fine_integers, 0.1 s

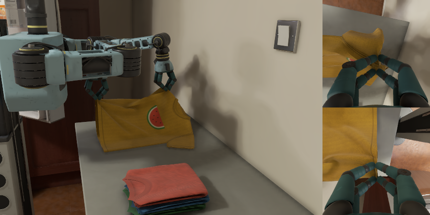R 231 179 957, -6 10 -99, -99 -16 4, 0, tips 19 -9 128, 19 6 127, -19 8 129, -19 -7 128. L 554 246 966, 12 2 -99, 97 23 12, 0, tips 19 10 129, 19 -5 127, -19 -8 128, -19 8 128. Base. Camera 233 -1050 1292, 22 93 -30, 98 -22 2
23092,17943,95730,-23533,20148,1774,0,1867,-869,12804,1857,584,12717,-1857,832,12873,-1857,-672,12812,55415,24600,96567,18982,23940,1326,0,1860,1035,12876,1857,-493,12720,-1857,-805,12821,-1857,753,12836,0,0,0

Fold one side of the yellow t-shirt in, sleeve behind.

23085,18066,97034,-23537,20065,1953,0,1862,723,11987,1857,-1720,11282,-1857,-1786,11222,-1857,1804,11256,55251,25240,98060,18948,23897,1531,0,1858,-757,11969,1857,1789,11307,-1857,1790,11200,-1857,-1845,11201,1,-1,0
